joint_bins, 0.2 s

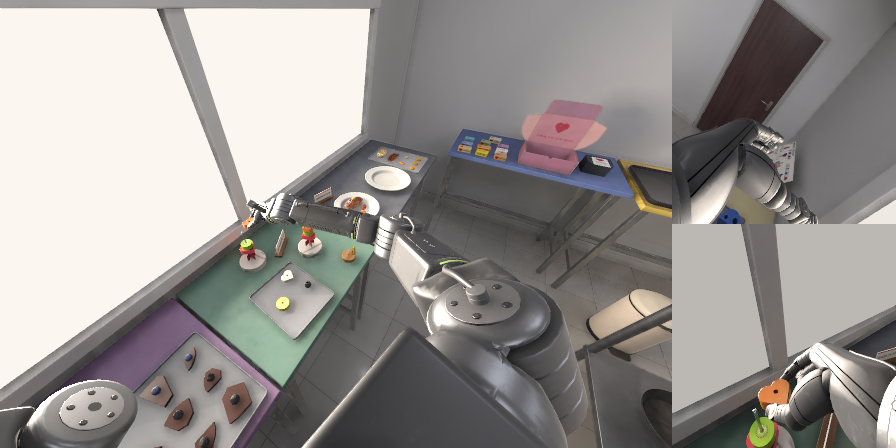R joints 51 40 -57 76 32 -38 94, 703 -224 189, 41 58 -70, 81 -58 0, 17, tips 12 20 104, 13 60 105, 5 38 53, -9 35 47, -18 35 43. L joints 56 -13 33 137 109 71 -110, 360 505 537, 68 70 -22, 72 -69 5, 81, tips 13 10 103, 18 -89 104, 3 -90 105, -11 -90 102, -24 -88 86. Torso joints 765. Base. Head -42 43. Camera 115 -57 690, 54 -49 -68, -68 -74 0

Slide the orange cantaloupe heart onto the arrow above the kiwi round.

129 121 127 124 127 128 126 5 128 128 128 128 128 128 128 128 128 128 128 128 128 128 128 128 128 128 128 128 128 128 255 128 128 128 128 128 128 128 128 128 128 128 128 128 128 128 128 128 128 128 128 128
